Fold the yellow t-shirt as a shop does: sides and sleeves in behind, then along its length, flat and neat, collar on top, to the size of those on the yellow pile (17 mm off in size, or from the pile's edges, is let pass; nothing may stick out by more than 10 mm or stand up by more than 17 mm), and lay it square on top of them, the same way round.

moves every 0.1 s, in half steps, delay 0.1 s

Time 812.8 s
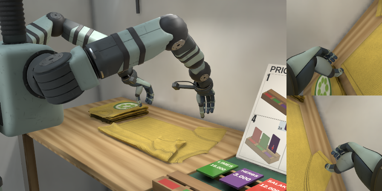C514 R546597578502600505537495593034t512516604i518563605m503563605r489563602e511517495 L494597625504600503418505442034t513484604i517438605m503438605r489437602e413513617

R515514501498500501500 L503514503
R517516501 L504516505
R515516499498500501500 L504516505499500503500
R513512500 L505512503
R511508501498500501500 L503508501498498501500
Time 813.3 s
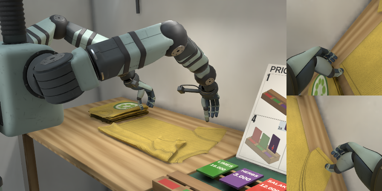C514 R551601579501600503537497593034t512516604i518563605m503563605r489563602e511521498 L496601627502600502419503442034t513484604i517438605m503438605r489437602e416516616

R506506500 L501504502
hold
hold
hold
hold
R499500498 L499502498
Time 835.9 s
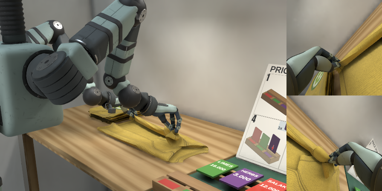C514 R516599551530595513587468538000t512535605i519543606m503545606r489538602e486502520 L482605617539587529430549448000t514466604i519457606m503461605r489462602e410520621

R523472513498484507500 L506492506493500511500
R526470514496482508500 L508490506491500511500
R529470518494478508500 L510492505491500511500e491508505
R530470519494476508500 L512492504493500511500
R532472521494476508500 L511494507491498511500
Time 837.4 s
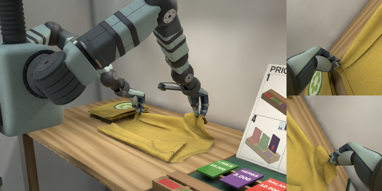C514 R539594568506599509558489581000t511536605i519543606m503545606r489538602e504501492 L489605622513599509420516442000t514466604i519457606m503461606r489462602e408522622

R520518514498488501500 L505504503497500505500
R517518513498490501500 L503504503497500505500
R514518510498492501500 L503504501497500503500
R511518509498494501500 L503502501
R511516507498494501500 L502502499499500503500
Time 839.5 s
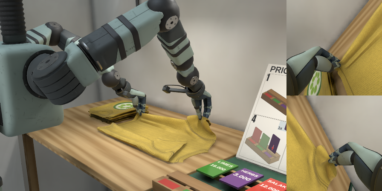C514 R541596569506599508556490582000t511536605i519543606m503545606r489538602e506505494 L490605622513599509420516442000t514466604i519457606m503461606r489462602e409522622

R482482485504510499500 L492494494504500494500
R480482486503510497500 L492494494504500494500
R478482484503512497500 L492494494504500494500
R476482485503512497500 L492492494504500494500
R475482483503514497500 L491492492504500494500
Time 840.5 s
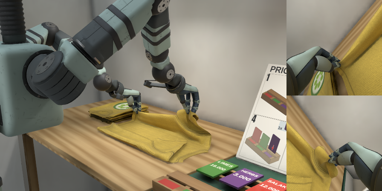C514 R530589561514598513573481566000t511536605i519543606m503545606r489538602e500494491 L486603620524596517423530444000t514466604i519457606m503461606r489462602e405522623

R477506480503514495500 L491500492504500494500
R475508483503514497500 L490500495504500492500
R475512483503514497500 L490502495506500492500
R477514482503516495500 L492502494506500494500
R477516482503514495500 L494502494506500494500
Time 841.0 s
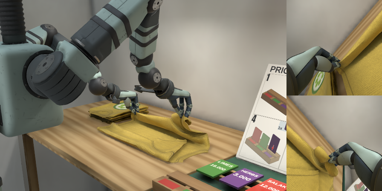C514 R524591557520597514580476555000t511536605i519543606m503545606r489538602e497493497 L484603619530593522425537445000t514466604i519457606m503461606r489462602e403524624

R478516484503514495500 L494502494506500492500
R480516486504514494500 L493502492504500492500
R480518486503512495500 L494504494504500492500
R482518485503512495500 L494504494506500494500
R484520484503512495500 L494504494506500494500
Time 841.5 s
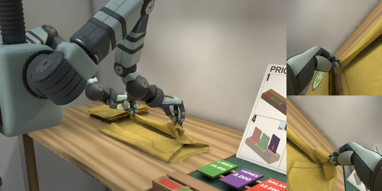C514 R519595553526596513585470544000t511536605i519543606m503545606r489538602e492496509 L483604617536590526428544447000t514466604i519457606m503461606r489462602e403524625

R485520486503512497500 L496504495504500494500
R485518486503512497500 L496504495504502494500
R484518489501510496500 L494504494504502494500
R485516488501510496500 L496504493504500494500
R486514490501510497500 L496504495504500494500
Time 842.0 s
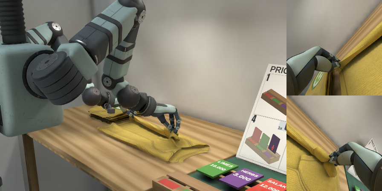C514 R515601550531594512588466535000t511536605i519543606m503545606r489538602e486503521 L482606617541587529430550449000t514466604i519457606m503461606r489462602e408521622

R488514489501508497500 L497504497
R488514489501508497500 L496502495503500497500
R489512491501508497500 L496504495503500495500
R491512492501506497500 L496502495503500495500
R493510492501506497500 L497502497503500497500
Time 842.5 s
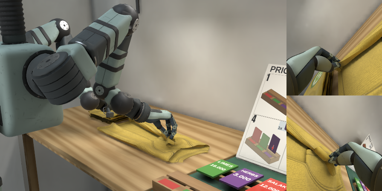C514 R512604548535593510589464527000t511536605i519543606m503545606r489538602e481509528 L481607616544584532432554451000t514466604i519457606m503461606r489462602e416519617

R491510492501506497500
R494506494 L499500498501500497500
hold
hold
hold
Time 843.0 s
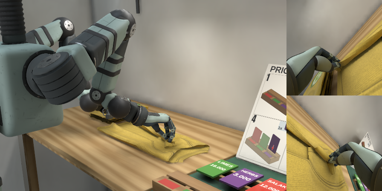C514 R511606547536593510589462524000t511536605i519543606m503545606r489538602e478512531 L481607616546583533433556451000t514466604i519457606m503461606r489462602e421518614

hold
hold
L497500497
L498500494
hold
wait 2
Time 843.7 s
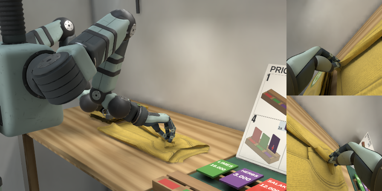C514 R511606547536593510589462524000t511536605i519543606m503545606r489538602e478512531 L481607616545583533433556451000t514466604i519457606m503461606r489462602e421518614

Rt506533481i497481490m501490494r500503500 Lt503470484i496520490m501507495r500497500
R499498496501500502500t503510494i499498498m501503498r499512501 L497498499501500502500t501491495i498502498m500492500r499488501
R497498497t501487499i499514500m501512499r499520501 L497496497499500503500t499512500i500485500m500482500r499480501
R497498497499500503500t502480500i499519500m501516500r500518500 Lt499518500i499481500m500479500r500482500
R497498497499500503500t502477499i499520498m501517500 L497496499499500503500t499522501i499480499m500483499
R497498497499500504500t501485500i499511499m500509500r501508499 L497496497t500513501i499489499m500490500r501492499
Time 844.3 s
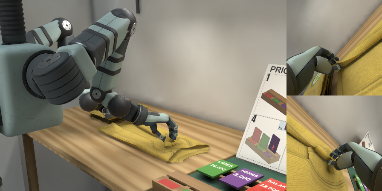C514 R511606547535593509590464525021t513524605i518557606m503557605r489557603e479512530 L480607615544584532432555451021t513477604i518443606m503443605r489443603e419518615

Rt500495500i500503500m500503500 L497496497499500503500t500505500i500497499m500496500
R497496497499502504500 L496496495497500505500t500499500i500501500m500499500e459522529
R495496497498502507500t500502500 L494498496494500506500e445528538
R491496499498502507500i500499500e520490483 L494498494492500509500t500499500
R492496496499502509500e519490481 L495498491493500511500
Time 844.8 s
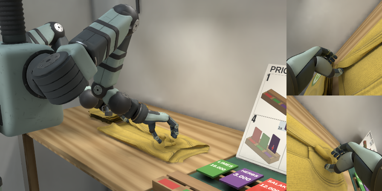C514 R509605547530595508592469524035t513515604i518563606m503563605r489563602e481509528 L479607615540587529430550449034t512484604i518437605m503437605r490437602e410522621

R492496494498502511500 L495496491491500511500
R492494494498502511500 L494494494490500514500
R490496495498502511500 L492494494490500514500e469538515
R490496497498502511500 L490492497492498513500e487526506
R492494496496504512500 L492492494492500513500e498512501
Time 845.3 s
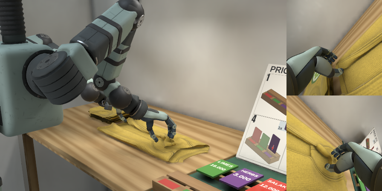C514 R507605546521598505595479523034t513516604i518563605m503563605r489563602e485505523 L477606613530593521425537445034t513484604i518437605m503437605r490437602e396533628

R492494496498502513500 L494492494490500514500e506500498
R492494496498502513500 L494494494491500516500e513492496
R490494497498502513500 L494492494491500516500
R491492499496502514500 L494492494489498516500
R492492496496502514500 L496490493489498516500
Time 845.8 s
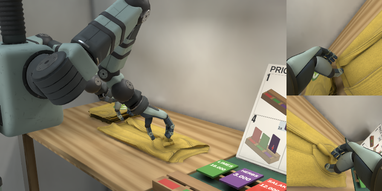C514 R504603546508600502597491521034t513516604i518563605m503563605r489563602e489501517 L475605612517598512421521442034t513484604i518437605m503437605r490437602e398533627

R495492497498502513500 L498490494490500514500
R497492497498502513500 L499490496490500514500
R499490498496502514500 L499490498489500516500
R502490499496502514500 L502490499489500516500
R502488499499502515500 L502488499490500514500
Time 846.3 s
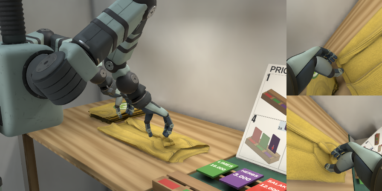C514 R503601546495600499598505519034t513516604i518563605m503563605r489563602e493498509 L474602611502600502419503441034t513484604i518437605m503437605r490437602e401528626

R501488497499502515500 L502488499490500514500
R501486497498502513500 L501486497490500514500
R501486497496502514500 L501484497490500514500
R501484497497504516500 L500484500488500515500
R502484499498502513500 L500486500490500514500
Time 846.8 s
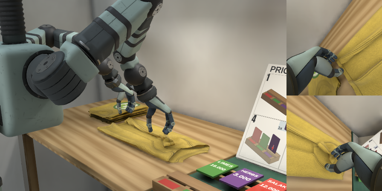C514 R503598545481598496597519517034t513516604i518563605m503563605r489563602e496496501 L475599611488599492420486441034t513484604i518437605m503437605r490437602e404524624

R499490498499500509500 L499490498494500508500
hold
L499498498
hold
hold
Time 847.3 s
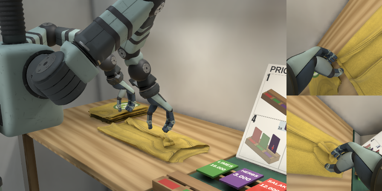C514 R503596545476597496596524516034t513516604i518563605m503563605r489563602e498495498 L475598611483598488421479442034t513484604i518437605m503437605r490437602e405522623

hold
R508500506501504502500 L506500498499504503500
R517502513499506504500 L512500498497508505500
R520504514500504506500 L514502497496510506500
R517504513500504506500 L512502498496510506500
R515504512499504504500 L510502499496508506500
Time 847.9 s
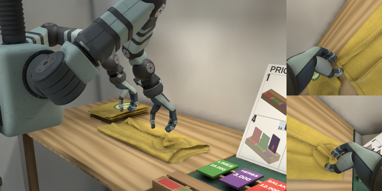C514 R506597548473596496595527513034t513516604i518563605m503563605r489563602e499497499 L477598611480597487419476446034t513484604i518437605m503437605r490437602e407523623

R512504511499504504500 L509502497497506505500
R511506509499504504500 L509504497497506505500
R513506506499502504500 L508506497497506505500
R510506505499502504500 L508506499497504505500
R506506504499502504500 L506506500
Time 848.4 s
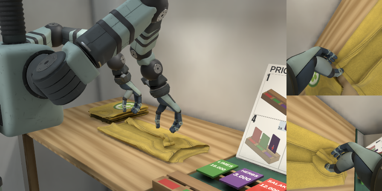C514 R510599551468595496594532509034t513516604i518563605m503563605r489563602e500499500 L480599611474595485417470453034t513484604i518437605m503437605r490437602e411523621

R503508503501500504500 L504506499497500503500
R503510501501500504500 L501508497497500505500
R504512499500502506500 L502510499497500505500
R504514499500500506500 L504512499e515514495
R502514499499500504500 L504514499499500503500e515516495
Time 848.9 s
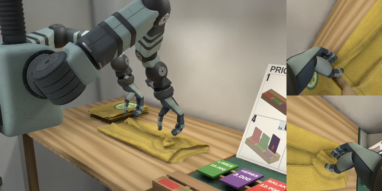C514 R511601552464593497593536508034t513516604i518563605m503563605r489563602e501502501 L481602611469594483418465454034t513484604i518437605m503437605r490437602e414524619

R501514497499500504500 L502516499497500505500e513516496
R501514497 L500514500
R501512497501500502500 L500512500499500503500
R499508498501500502500 L499510498
R499504498 L499506498
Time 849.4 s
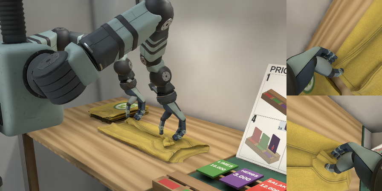C514 R512605552460592496591540508034t513516604i518563605m503563605r489563602e503505501 L482606612467592481419462455034t513484604i518437605m503437605r490437602e417527619

R495502497 L497502497500500500500
R490500497 L494500494
R484500497 L489500491
R482500498 L486500490
R480498498 L489500491
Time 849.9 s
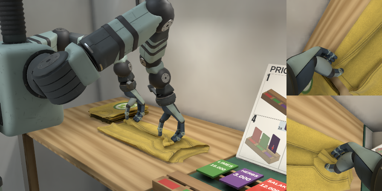C514 R510606552460592497591540508034t513516604i518563605m503563605r489563602e503505501 L481607610466592481420461455034t513484604i518437605m503437605r490437602e417528619

R480498498e503506501 L489500491
R484498497 L489498491
R486500496 L489498491
R486498496 L489498491
R487496498 L487498492
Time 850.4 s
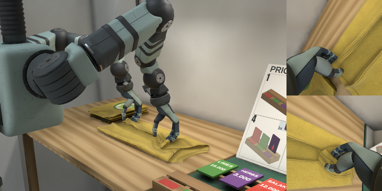C514 R506606552460592497591540508034t513516604i517563605m503563605r489563602e503506502 L478607608466592481420461455034t513484604i518437605m503437605r490437602e415528620

R487496498 L487498492
R486498496 L489500491
R488498496 L491500492
R489498498 L490500491
R487498498 L489498491
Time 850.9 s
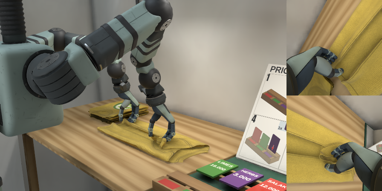C514 R503606551460592497591540508034t513516604i518563605m503563605r489563602e502505502 L475608607466592481420461455034t513484604i518437605m503437605r490437602e413528621

R486498496 L489498491
R486498496 L489500491
R487498498 L489500491
R485500499 L488500489
R484500497 L486498490
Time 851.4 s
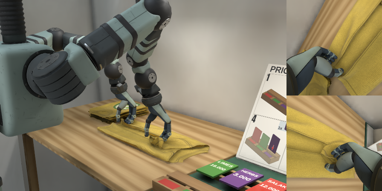C514 R500606551460592497591540508034t513516604i518563605m503563605r489563602e502504503 L472608605466592481420461455034t513484604i518437605m503437605r490437602e411527622

R482500496 L486498490
R482500498 L486500490
R484500497 L489500491
R484500497 L489500491
R484498497 L490496491
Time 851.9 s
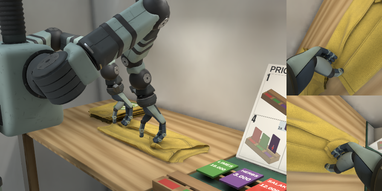C514 R495606551460592497591540508034t513516604i518563605m503563605r489563602e501504504 L469608602466592481420461455034t513484604i518437605m503437605r490437602e409527623

R486496496 L490492491
R486490496499500498500 L492488488501500497500
R486486496500500494500 L494484487503500495500
R489482498501500491500 L494478489504500494500
R489480498501500491500 L494474489504500494500
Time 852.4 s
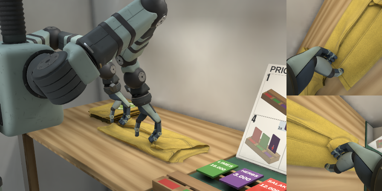C514 R492604550462592497592538508034t513516604i518563605m503563605r489563602e499502505 L467606600468593482419463455034t513484604i518437605m503437605r490437602e408526623

R489478498501500491500 L496472487504500494500e498472494
R488478496501500491500 L498472488504500492500
R492486496 L499482492
R497494499499500498500
hold
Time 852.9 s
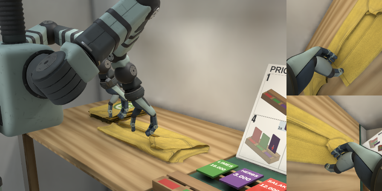C514 R489600550469595498595531509034t513516604i518563605m503563605r489563602e495498506 L466600598473595485417469453034t513484604i518437605m503437605r490437602e406520623

hold
R503496490501492497500t500498500i500502500m500502500r500502500 L507494489502504499500t500502500i500498500m500498500r500498500
R505492484501486497500 L515490482501508497500
R508490480501482497500r500502500 L521488480501510497500
R510490480501480496500 L522488478501510497500
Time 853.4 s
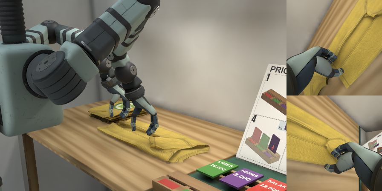C514 R490599549470595496594530514036t513515604i518564605m503564605r489564602e495497505 L468599596474595486415470456036t512485604i518436605m503436605r490436602e408520622

R512490479501478496500 L524488477503512495500
R512488479501476496500 L528486476503512495500
R511488477501474496500 L529486473503514495500
R511490477503474495500 L530488471503514495500
R513490475503472495500 L532488470503514495500
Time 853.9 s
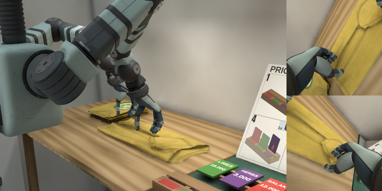C514 R494596543476596491590526534038t513514604i518564605m503565605r489565602e497494497 L476596591476597491410474465038t512486604i518435605m503435605r490435602e413518619

R513490475503470495500 L534488469501516496500e526504485
R513490475503470495500 L535488467501518496500e526504485
R511492477503470495500 L537490466502518493500e528502482
R511492477504470494500 L537490464502518493500e528502482
R511494475504468494500e522518435 L537492464500518494500
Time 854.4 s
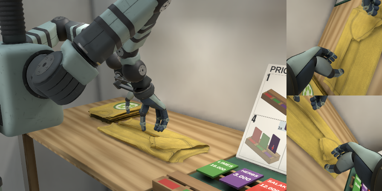C514 R498594537483598487578521558038t513514604i518564605m503565605r489565602e501493484 L486593582479598496404479480038t512486604i518435605m503435605r490435602e420517614

R513494475504468494500 L538494464500518494500
R511496477503468497500 L540496463502518493500
R512496479503468497500 L540496463502518493500
R510498480505468496500 L540498463500520494500
R509498482505468496500 L540498463500520494500
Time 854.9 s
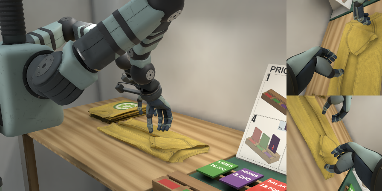C514 R501593531491599487558516580038t513514604i518564605m503565605r489565602e506498465 L497592573485599500401485496038t512486604i518435605m503435605r490435602e428518608

R509498482505466496500 L540500461500520494500
R509500482505468496500 L540502461498520494500
R506504481505470496500 L540502461498520494500
R507504483506470498500 L538504464500518494500
R508504485504468499500 L538506464500518494500e528522471
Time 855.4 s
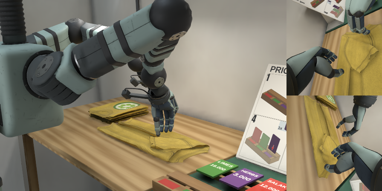C514 R504593526497600491532509594038t513514604i518564605m503565605r489565602e507507448 L509592562490599502402490515038t512486604i518435605m503435605r490435602e435519601

R508504487504470499500 L538506462498520494500
R506506487504472499500 L537508464498518494500
R504508488506474498500 L535508467498518494500
R504508488506474498500 L535508465498518494500
R504508488504476501500 L533510466498516494500
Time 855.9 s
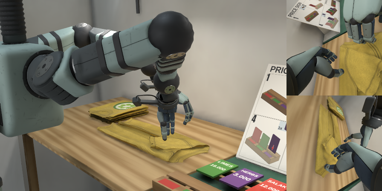C514 R507595522500600496505504600038t513514604i518564605m503565605r489565602e506514438 L521595552495600502406494533038t512486604i518435605m503435605r490435602e443524592

R503508490504476501500 L531510468498516494500
R502510493502478499500 L530510471498514494500
R502510493502480499500 L529510473499514496500
R502508493504482501500 L525510475497514497500
R500508494504482501500 L523510475497512497500
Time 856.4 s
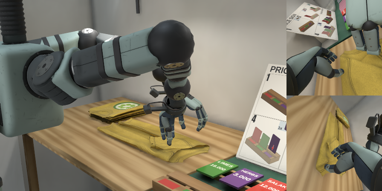C514 R508598520500600499483501599038t513514604i518564605m503565605r489565602e506518435 L530598544499600501411499546038t512486604i518435605m503435605r490435602e448528582

R501508496502484499500 L520510477499510496500
R499506498502488499500 L516506480499510496500
R499504498500494500500 L508504491
R497500499
hold
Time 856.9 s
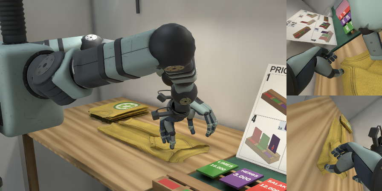C514 R509600519500600502471498596038t513514604i518564605m503565605r489565602e506519435 L536600538501600499416501554038t512486604i518435605m503435605r490435602e451533573

hold
hold
hold
R496498501 L496496501
Re503508501
hold
